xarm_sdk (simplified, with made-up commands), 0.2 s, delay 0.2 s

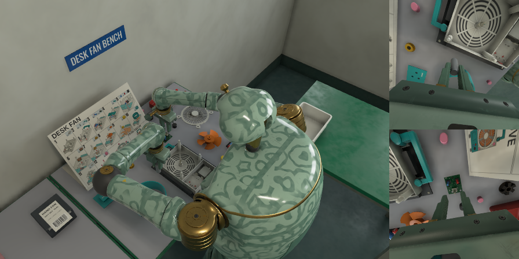R 603 -169 69, 0 -2 -100, 100 2 0, 30. L 458 31 109, 0 0 -100, -98 -18 -1, 19. Base. Camera -158 519 1231, 42 -50 -76, -77 -64 0
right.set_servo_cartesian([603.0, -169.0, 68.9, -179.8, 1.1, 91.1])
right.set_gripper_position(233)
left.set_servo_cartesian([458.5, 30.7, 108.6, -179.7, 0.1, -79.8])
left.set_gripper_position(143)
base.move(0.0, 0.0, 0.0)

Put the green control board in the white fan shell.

right.set_servo_cartesian([602.9, -169.0, 68.7, -179.8, 1.2, 91.1])
left.set_servo_cartesian([372.2, 2.4, 135.7, -180.0, 0.1, -84.4])
left.set_gripper_position(77)
base.move(0.0, -0.1, 0.0)
